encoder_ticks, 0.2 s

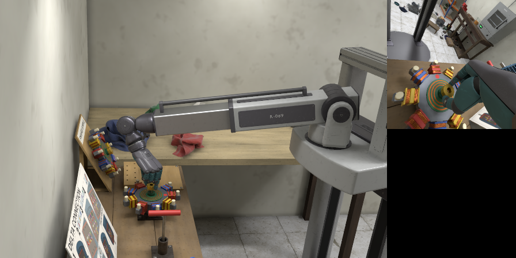R joints 26 79 240 22 -109 -144, 622 -216 113, 1 1 -100, -49 87 0, 9, tips 15 25 121, 16 67 123, 7 33 70, -8 29 64, -17 31 56. Torso joints 715. Base. Camera 1131 1182 986, -39 -83 -40, -91 40 7
2341,2949,240,2298,806,410,9,15,25,121,16,67,123,7,33,70,-8,29,64,-17,31,56,715,0,0,2048

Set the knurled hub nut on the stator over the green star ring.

2315,2951,252,2217,758,279,0,16,36,119,17,56,121,7,32,70,-8,29,63,-16,31,57,715,0,0,2048
